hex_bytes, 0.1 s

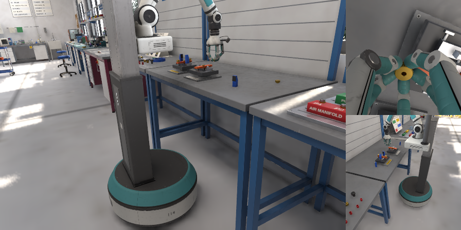R 263 217 1570, 1 100 0, -99 1 13, 18, tips 0 -16 146, 16 -6 146, 11 15 146, -10 15 146, -16 -6 146. Base. Camera 1150, -2 35 93, 100 6 0

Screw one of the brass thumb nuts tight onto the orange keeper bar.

80A85F82E8127FD71AF97800800800800800800800800800800800800800800800800800800
